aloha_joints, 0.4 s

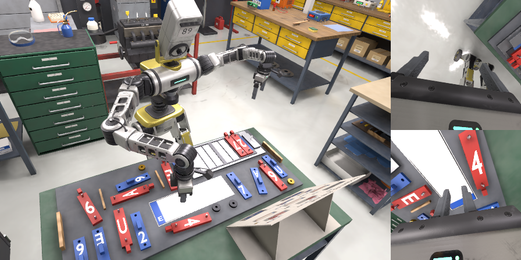R joints 89 47 -82 71 -93 96 -34, 537 -331 108, -1 1 -100, 84 -54 -1, 25. L joints 145 89 -124 117 101 -108 44, 319 399 184, 0 0 -100, 24 -97 0, 110. Torso joints 386. Base. Camera 930 -695 860, -54 55 -63, 67 74 7
[2.530, 1.547, -2.171, 2.048, 1.763, -1.877, 0.772, 1.00, 1.550, 0.824, -1.438, 1.232, -1.616, 1.680, -0.593, 0.22, 0.386, 0.000, 0.000, 0.000]

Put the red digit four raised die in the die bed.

[2.530, 1.547, -2.171, 2.049, 1.763, -1.878, 0.772, 1.00, 1.532, 0.767, -1.448, 0.828, -1.654, 1.617, -1.122, 0.22, 0.386, 0.000, 0.000, 0.000]
